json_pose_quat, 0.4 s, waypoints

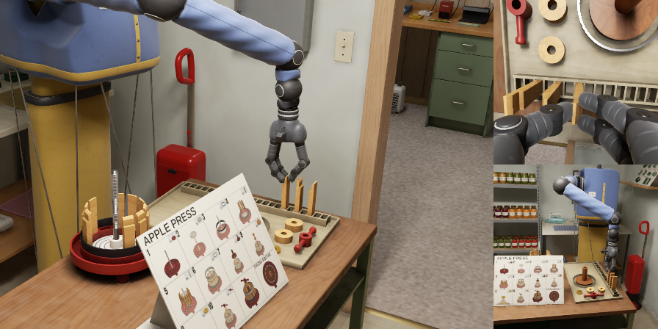R 784 94 136, 5 2 -100, -96 -26 -6, 3, tips 0 -13 176, 15 12 178, -15 12 178. Camera 1909 -1496 948, -58 72 -37, 77 64 5
{"arm": {"position": [0.784, 0.094, 0.136], "rotation": [0.025, -0.794, 0.607, -0.013], "gripper": 0.003, "thumb": [0.000, -0.013, 0.176], "index": [0.015, 0.012, 0.178], "middle": [-0.015, 0.012, 0.178]}}

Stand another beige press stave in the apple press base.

{"arm": {"position": [0.767, 0.074, 0.207], "rotation": [0.021, -0.791, 0.611, -0.015], "gripper": 0.000, "thumb": [0.000, -0.002, 0.172], "index": [0.015, 0.004, 0.174], "middle": [-0.015, 0.004, 0.175]}}
